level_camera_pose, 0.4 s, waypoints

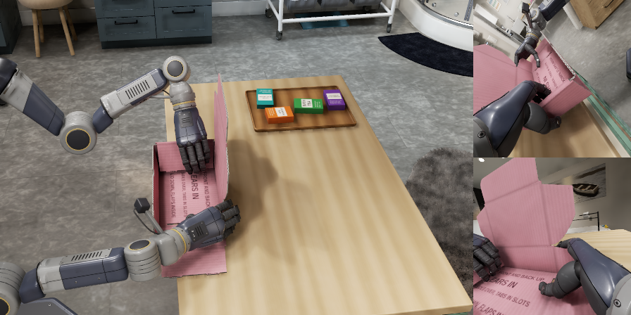R -45 894 958, 18 51 84, 90 -43 7, 63, tips 17 10 124, 21 87 125, 3 89 125, -12 90 122, -27 79 111. L -110 904 1164, 17 99 3, -13 0 99, 41, tips 15 -28 125, 22 -82 125, 4 -85 125, -13 -85 122, -27 -72 110. Base. Camera 1783, 1 61 79, 100 -1 0
R489723490518551584590457507063t500500500i500500500m500500500r500500500l500500500 L472726541517599503487500599041t500500500i500500500m500500500r500500500l500500500 B500500500

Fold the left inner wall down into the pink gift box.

R488726491517551584590457508066t489494499i498496501l501500500 L473726542517599503487500599036t500494499i499500500l499498500
